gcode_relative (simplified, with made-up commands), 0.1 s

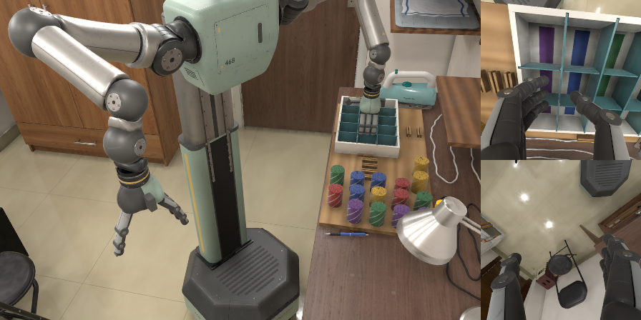R 420 -522 1188, 0 0 -100, 0 100 0, 126, tips 0 -75 145, 23 74 147, 0 74 147, -23 74 147. L 233 523 861, 0 0 -100, -59 81 0, 34, tips 0 24 145, 23 -28 148, 0 -28 147, -23 -27 147. Base. Camera 1081 -757 1880, -63 47 -61, 64 76 -7

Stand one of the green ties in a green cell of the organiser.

T1 G91 G1 X-0.3 Y-0.6 Z-0.2
T2 G91 G1 X6.9 Y-22.8 Z2.3 A0.0 B0.0 C0.0 S51.3
T2 M100 (thumb) 0.0 3.1 0.0
T2 M100 (index) 0.0 -2.3 -0.1
T2 M100 (middle) 0.0 -1.9 -0.2
T2 M100 (ring) 0.0 -1.9 -0.7
